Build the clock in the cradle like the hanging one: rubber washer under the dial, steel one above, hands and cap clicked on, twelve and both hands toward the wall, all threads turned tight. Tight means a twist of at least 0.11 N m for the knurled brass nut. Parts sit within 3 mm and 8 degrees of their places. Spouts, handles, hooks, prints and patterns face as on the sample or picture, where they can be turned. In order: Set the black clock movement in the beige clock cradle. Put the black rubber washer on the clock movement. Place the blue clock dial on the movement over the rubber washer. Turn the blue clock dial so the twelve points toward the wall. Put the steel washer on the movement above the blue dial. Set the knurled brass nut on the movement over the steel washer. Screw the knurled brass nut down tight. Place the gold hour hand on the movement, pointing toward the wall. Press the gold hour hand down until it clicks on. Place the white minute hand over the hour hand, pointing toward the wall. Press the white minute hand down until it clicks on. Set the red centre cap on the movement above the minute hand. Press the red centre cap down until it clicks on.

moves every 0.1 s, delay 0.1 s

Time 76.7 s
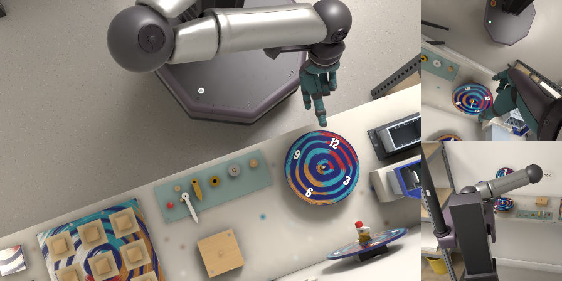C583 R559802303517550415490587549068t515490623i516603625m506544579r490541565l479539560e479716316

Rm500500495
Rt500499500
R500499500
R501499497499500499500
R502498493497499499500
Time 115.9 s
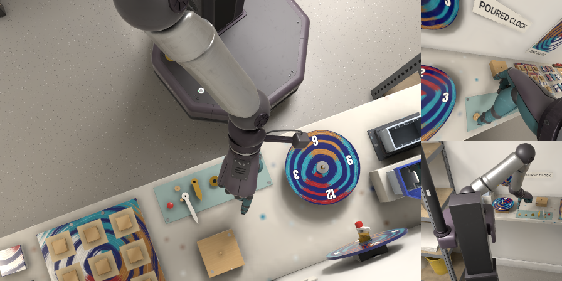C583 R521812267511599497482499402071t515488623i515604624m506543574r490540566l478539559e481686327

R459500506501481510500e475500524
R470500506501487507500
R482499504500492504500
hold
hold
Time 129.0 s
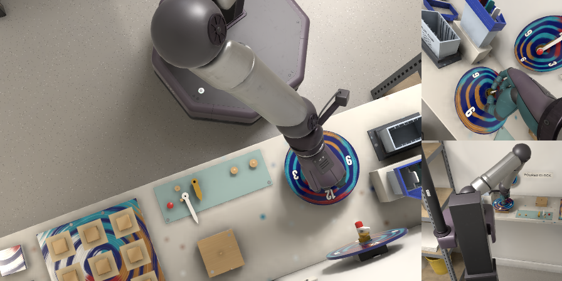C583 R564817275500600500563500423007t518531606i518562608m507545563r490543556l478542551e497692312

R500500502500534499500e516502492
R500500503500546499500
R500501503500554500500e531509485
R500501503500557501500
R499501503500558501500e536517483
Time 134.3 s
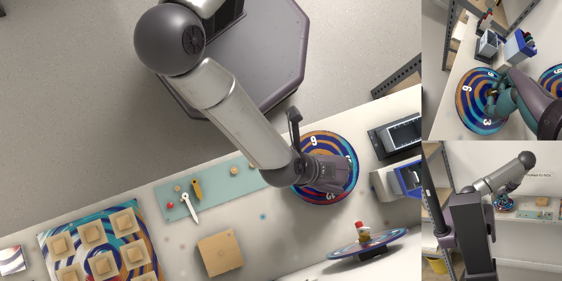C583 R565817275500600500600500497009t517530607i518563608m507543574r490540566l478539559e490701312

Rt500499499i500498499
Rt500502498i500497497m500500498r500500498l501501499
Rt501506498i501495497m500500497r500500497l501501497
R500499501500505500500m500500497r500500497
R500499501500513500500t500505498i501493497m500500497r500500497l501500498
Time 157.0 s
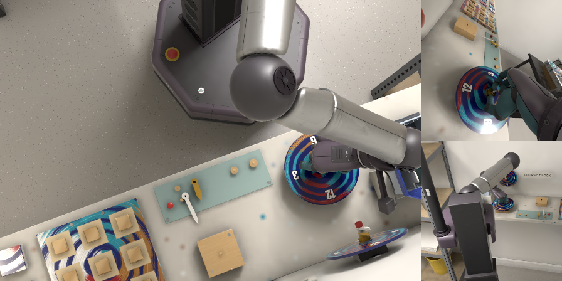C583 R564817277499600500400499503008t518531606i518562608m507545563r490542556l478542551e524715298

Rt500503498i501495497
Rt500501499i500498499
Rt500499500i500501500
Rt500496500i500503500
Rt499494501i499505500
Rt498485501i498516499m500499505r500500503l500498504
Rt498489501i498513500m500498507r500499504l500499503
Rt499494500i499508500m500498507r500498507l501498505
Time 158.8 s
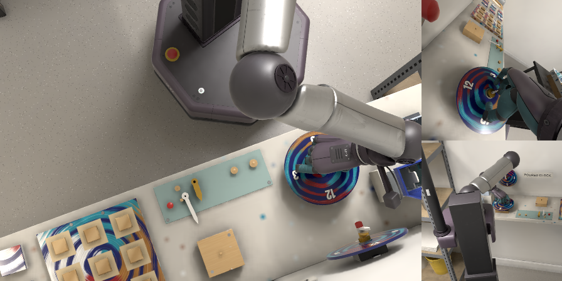C583 R564817277499600500401499485029t516517607i516577608m507543574r490540566l478539559e523712298

R500504501
R500503501500498500500
hold
R499501501
hold
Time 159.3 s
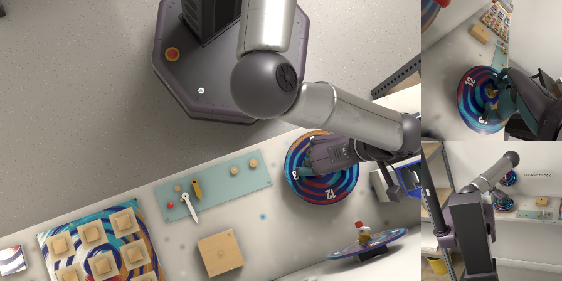C583 R564818277499600500402499478029t516517607i516577607m507543574r490540566l478539559e524712298

hold
R499501501500496500500e499503500
R499501501500492500500
R499501501500490500500
R499501501500491500500
R499501501500493500500
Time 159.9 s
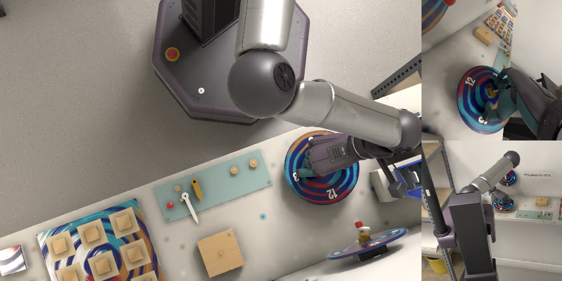C583 R564818277499600500405499470029t516517607i516577607m507543574r490540566l478539559e523712298

R499501501500495500500
R499501501500496500500
hold
hold
hold
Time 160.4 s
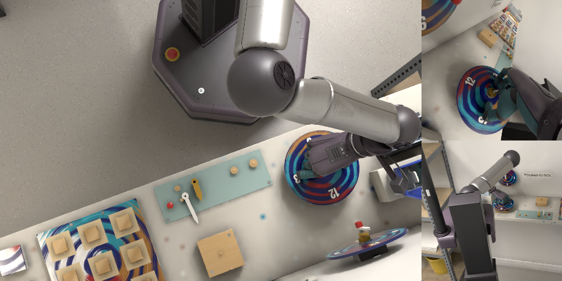C583 R564818277499600500406499465029t516517607i516577607m507543574r490540566l478539559e522711298

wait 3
R500501501500502500500
R500501501500504500500
R500501501500505500500
R500501501500505500500
R500501501500504500500
R499501501500503500500t500499501
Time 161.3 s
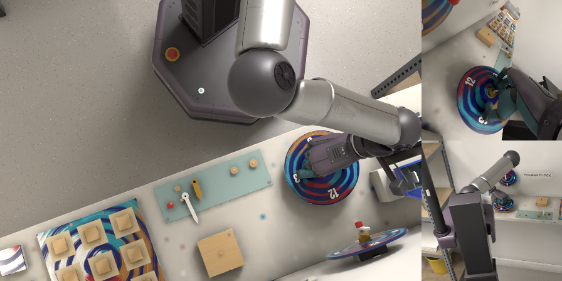C583 R564818277499600500405499469029t516517607i516577607m507543574r490540566l478539559e523712298

hold
R499501501500502500500
Rt501499500
hold
hold
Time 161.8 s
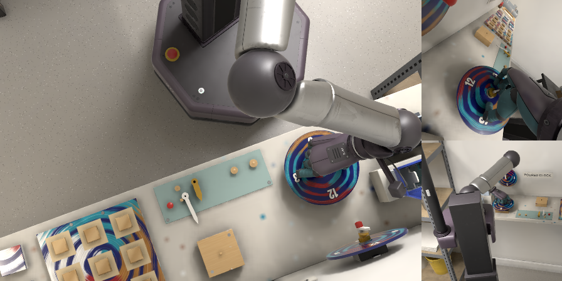C583 R564818277499600500404499472029t515516607i516577607m507543574r490540566l478539559e523712298

R500498501
R500496501
hold
R499497501500500499500
Rt500501500
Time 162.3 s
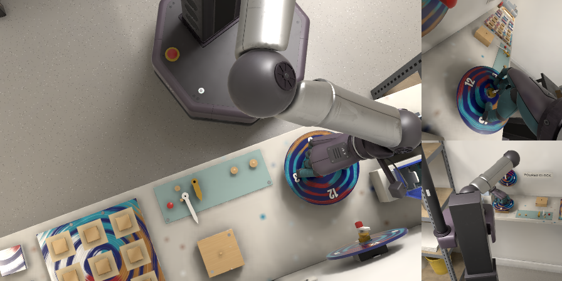C583 R564818277499600500404499472030t516516607i516577608m507543574r490540566l478539559e523711298

R499499501
hold
hold
Rt501506499i501495500
R500499501500497500500
R500498501500489500500i500495500
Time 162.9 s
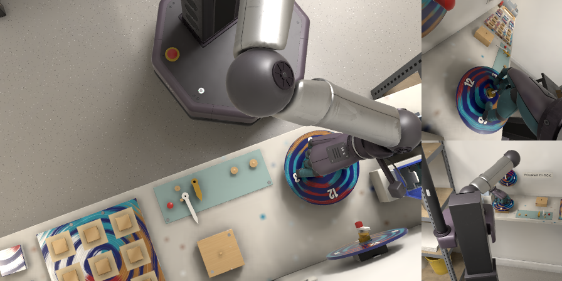C583 R564817277500600500404500472024t516520606i517575608m507543574r490540566l478539559e522711298

R499498501500478500500t500502500i500495500
R499497500499463500500e489483505
R499496499499450500500t500499500
R499497500500442500500t500500499i500497499e477475510
R499497500500438500500t500503500i500499500
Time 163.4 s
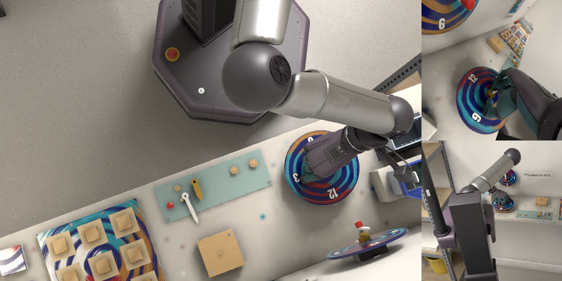C583 R564817276500600500424500435019t517522606i517569608m507543574r490540566l478539559e518704301

R499499500500437500500t500501500i500498500e468475514
R500499500500437500500t501502501i500501501
R500499500500437500500t500501500i500499500e462480518
R500499501500437499500i500501500
R500499501500436499500t500501500
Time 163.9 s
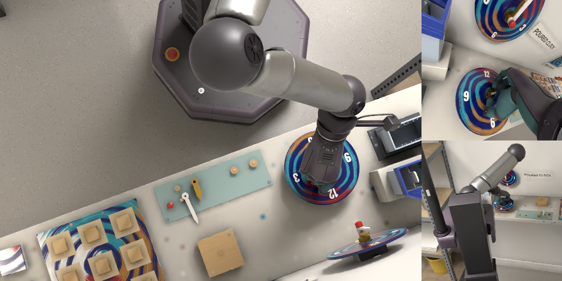C583 R564816275500600500501500400015t517525606i517567608m507543574r490540566l478539559e505695307

R500500501500436499500
R500500500500436499500
R500501500500437499500
R499501500500437500500
R499502500500439500500e481523500
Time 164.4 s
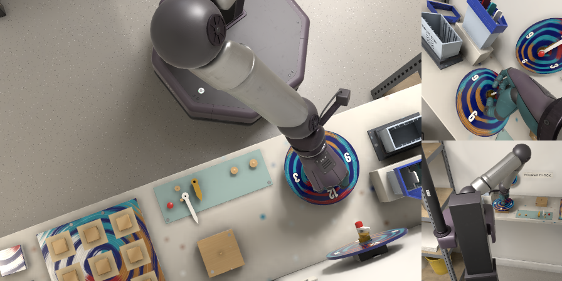C583 R565817275500600500578500437015t517526606i517568608m507543574r490540566l478539559e494694313

R499502500500447500500
R499501500500458499500
R500500500500474499500
hold
hold
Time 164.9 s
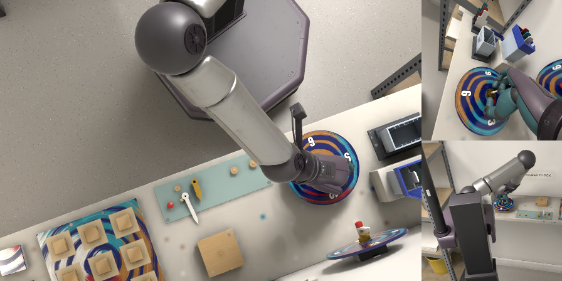C583 R565817275500600500600500493015t517526606i517568608m507543574r490540566l478539559e491701312

R500499501500499500500
hold
hold
R500500501500500500500t500505500i500495500
hold
Ri500495500
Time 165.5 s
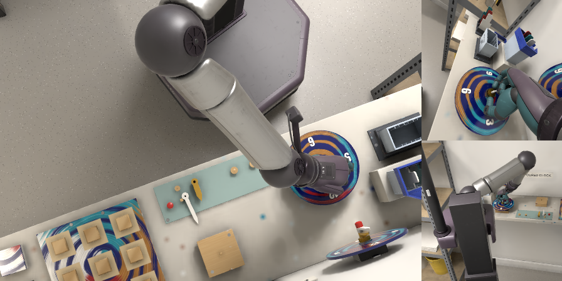C583 R565818275500600500600500497010t517529607i518564608m507543574r490540566l478539559e491702311

R500499501t500497500i501495500
Ri500497500
Rt500500499i500498499
Rt501504498i501497497m500500497r500500498l501501498
Rt501506498i501496497r500500497
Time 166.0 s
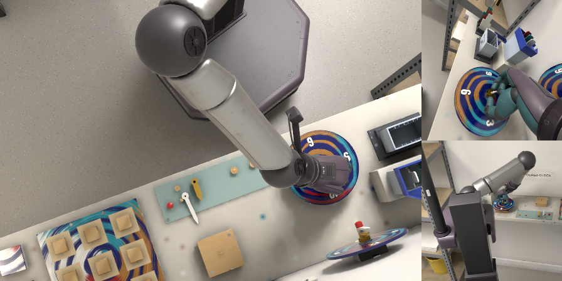C583 R565818275500600500600500497009t517529606i518561607m507544573r490540565l478539559e491702311

R500499501500505500500m500500497l501501497
R500499501500513500500t500505499i501494498m500500497r500500497
R500499502500525500500m500500497r500500497l500500498
R499499502500538500500i501493497m500500497r500500497l500500498
R499499502500548500500t500505498m500500497r500500497l500500498
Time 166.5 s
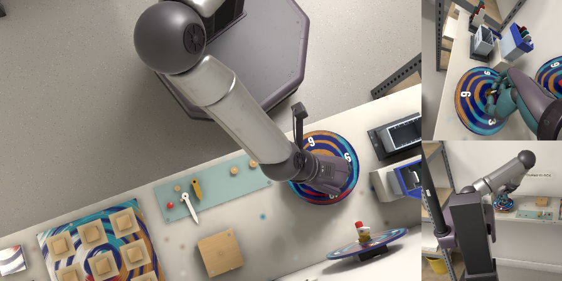C583 R565817275500600500597500475007t517530607i518561608m507544568r490540561l479540555e491699312

R499500502500554500500
R499499502500556500500m500500497r500501497l500501498e518487496
R498500502500556500500
R498500503500556501500
R498500503500556501500m500501498r500501499l500501499e529503486
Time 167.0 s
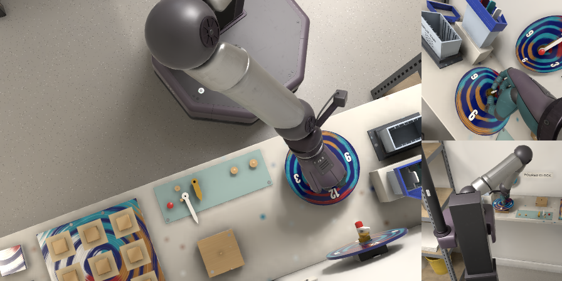C583 R564817275501600501554500416007t517531607i518561608m507544564r490541557l478541552e497694311

R499499503500556501500
R499500503500556501500e533513483
R500500503500556501500t501505497r500501499
R500500503500556501500e533519484
R500499503500556501500
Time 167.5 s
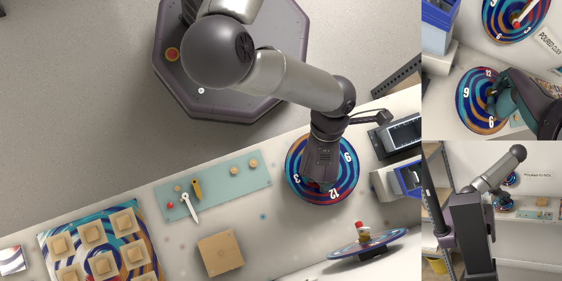C583 R564817276501600500479500402008t517531607i518562608m507545563r490542556l478542551e509698304

R501500503500556501500e529524486
R501499503500556501500
R502500503501556501500
R502500503501556500500e520527491
R502500503500556500500
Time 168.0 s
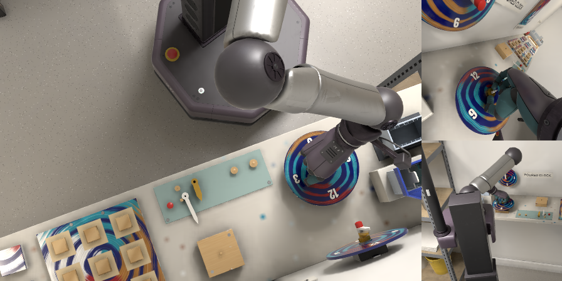C583 R564817276500600500417500445008t518531607i518562608m507545563r490542556l478542551e520708300

R502499502500552500500
R502499502500543500500
R502499501501532500500
R501499501500520500500
R500500501500512500500
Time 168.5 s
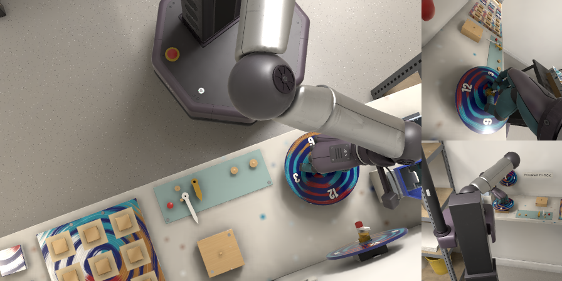C583 R564817277500600500400500496008t518531606i518562608m507545563r490542556l478542551e523714298

hold
hold
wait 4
R499499500
hold
hold
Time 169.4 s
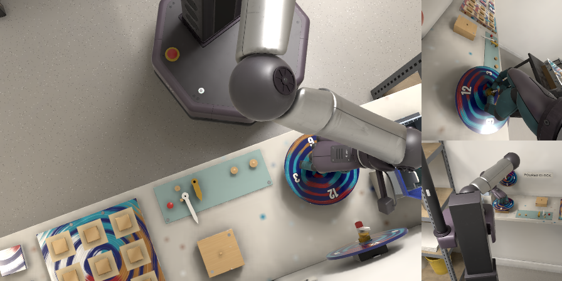C583 R564817277500600500400500503007t518531606i518562608m507545563r490542556l478542551e523715298

R499499500500499500500t500502499i501496499
R499499500500496500500t501500500i500499500
R499498501500487500500t500498500i500502500e496496501
R499498501500476500500t499495500i499504499
R499497501500459500500t499494501i499506499m500499503r500499502l500499501
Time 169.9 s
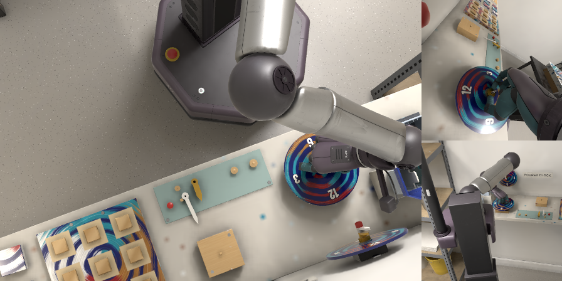C583 R564817277500600500400500492011t518528607i518564608m507545563r490542556l478542551e523714298

R498497500500445500500t499497500m500499506r500497503l501498505
R498497500500435500500i500502500m500500506r500499506l500499503e481472508
R499498500500432500500t500501499m500500506r500499504l501498503
R499499500500431500500m499500505r500500503l501498503
R500499500500430500500m499500504r500500502e466471516
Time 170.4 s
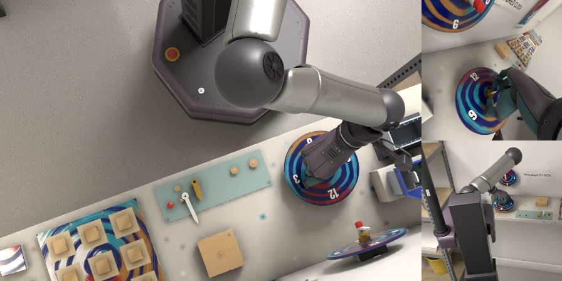C583 R564817276500600500440500420015t517526606i517568608m506544572r490540562l479539556e516703301

R500499500500430500500r500500502
R500499501500430499500r500500502l500500501e458478521
R500500501500430499500r500500502l500500501
R500502501500431499500r500500502e460489519
R499502501500440500500m500500501l500501501
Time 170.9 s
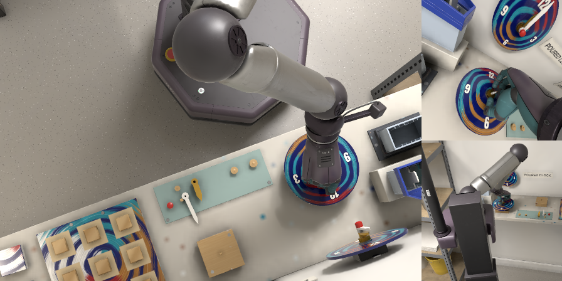C583 R564817275500600500532500405015t517526606i517568608m506544574r490540565l479538559e501694309

R499502500500453500500
R499501500500471500500
R499501500500485499500
hold
hold
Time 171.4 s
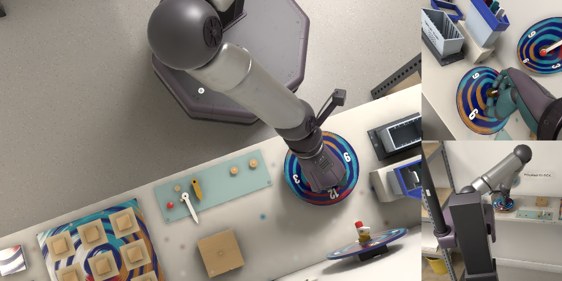C583 R564818275500600500569500428015t517526606i517568608m506544574r490540566l479539559e495694312

hold
R500499501
hold
hold
R501499501
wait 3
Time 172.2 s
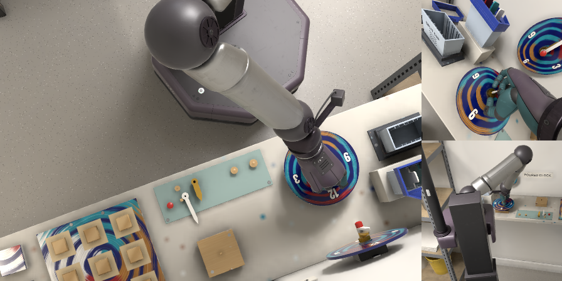C583 R564818275500600500569500428015t517526606i517568608m506544574r490540566l479539559e495694312

Rt500505500i500495500
hold
Rt501504500i501495500
Rt500497500i500495500
Ri500495500
R500499501t500499500i500499500
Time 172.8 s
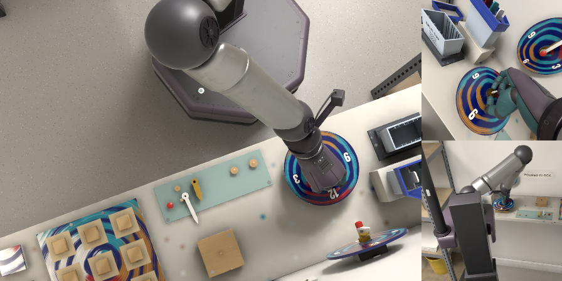C583 R564818275500600500569500428010t517528606i518562608m506544574r490540566l479539559e495694312

Rt501504499i501497498m500500499r500500499l500500499
Rt501508497i501494496m500500497r500500497l501500497
R500499502500501500500t501510496i502491495
R500499502500507500500m500500497r500500497l501501497
R500499502500516500500t501510496i502489495m500500497r500500497e505500498
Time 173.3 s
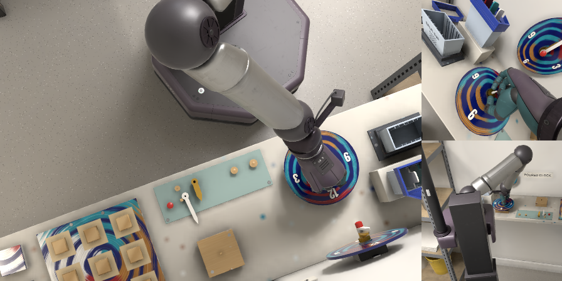C583 R564817275500600500569500427008t518530606i519561608m506544571r490540563l479539556e495694312

R499499502500527500500m500500497r500500497l500500498
R499499502500537500500m501500497r500500497l500500498
R499500502500543500500m501500497r500500497l500500498e520505489
R499500502500546501500
R499500502500546501500m500500497r500501498l500501498e526512485
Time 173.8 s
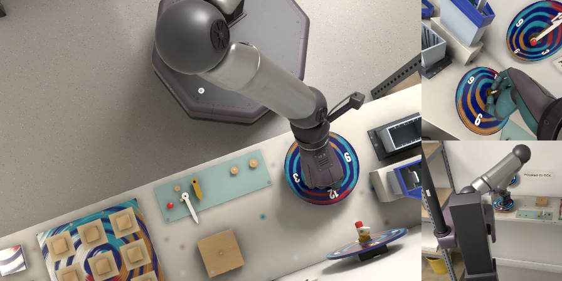C583 R564817275501600500532500405007t518531607i519561608m507544567r491540559l479540553e501695309

R499500503500546501500
R500500503500546500500
R500500503500547500500m500501498r499501499l500501499e527517487
R500500503500547500500
R500500502500547501500e524522488
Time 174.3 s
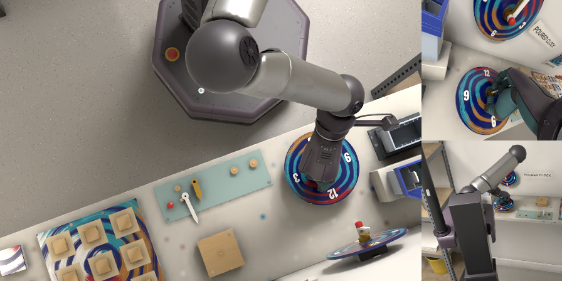C583 R564817276501600500470500405007t518531607i519561608m507544563r490541557l478541551e511701303

R500500502500547501500r500502499
R501500502500547501500
R501500502500547500500
R501500502500547500500e515523493
R501500502500547500500
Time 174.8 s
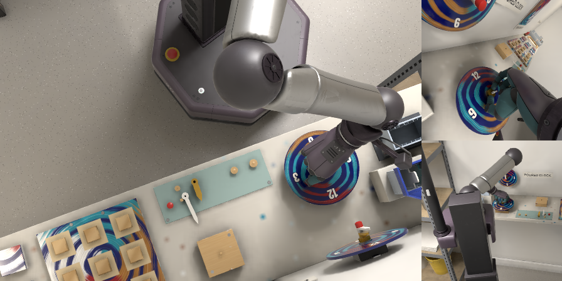C583 R564817276500600499418500443008t517531607i519562609m507545563r490543556l478542551e520709299

R501500502500545500500
R501500502500539500500
R501500502500531500500
R500500502501522500500
R500500502500514500500
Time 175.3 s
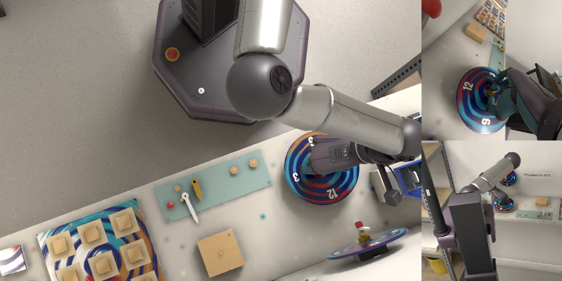C583 R564817277500600499400499494008t515531607i519562609m507545563r490543556l478542551e523715298

hold
hold
hold
hold
R500500501500500499500t502505498i500494497
R500499501500498500500t499500500i500499500
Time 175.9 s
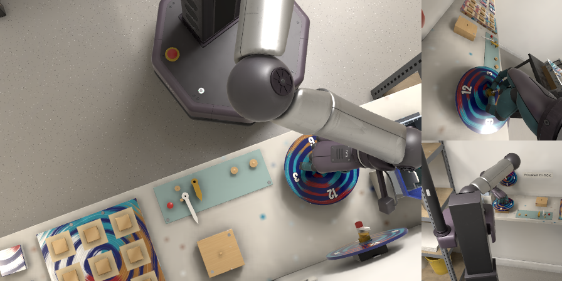C583 R564817277500600500400500502008t515531607i519562609m507545563r490543556l478542551e523716298

R500498501500490500500t500498500i500502500
R499496500500480500500t499495501i500504500e496491502
R499496500500467500500t501493500i500507499m500499503r500499502l500499501e493486503
R498497500500456500500t502497500i499505499m500499507r500497503l501497503e489482504
R498499500500448500500t502500499i499502499m500498507r500498506l500498505
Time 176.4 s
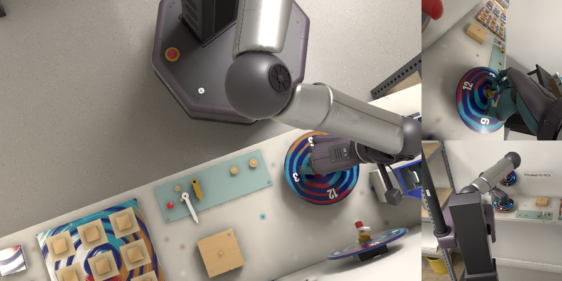C583 R564817277500600500404500473017t515525607i518569608m507544566r490541558l478540552e521712299

R499500500500446500500t502501499m500500506r500499504
R499502501500452500500i500499500m499500505l500500502
R500502501500462500500i500499500r500500502l500501503e486486506
R499502501500476500500
Rr500500502l501500502
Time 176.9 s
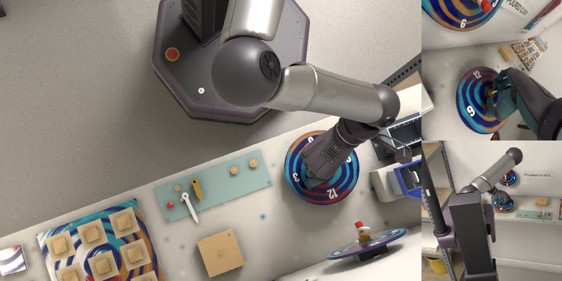C583 R564817276500600500438500422015t517526606i517568608m506543574r490540563l478540558e516705301

Rr500500502
Rr500500502l501499501
Rr500500502
hold
R500499501
Rt500505500i500495500
hold
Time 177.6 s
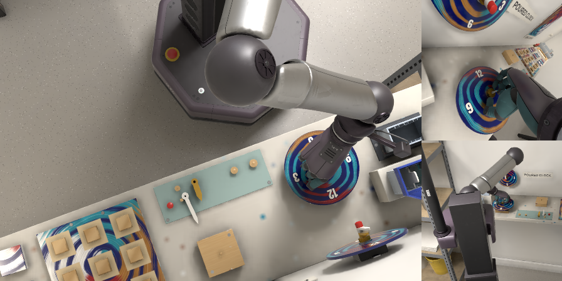C583 R564817276500600500440500420014t517527606i517567608m506543574r490540566l479539559e515705301

Ri500495500
Ri501495500
Rt500497500i500499499
Rt501501499i501496498m500501500r500500499
Rt501506497i501493496m501500497r500500497l500500498
Rt501505498
R500499501500501500500i501494498m500500497r500500497l501500497
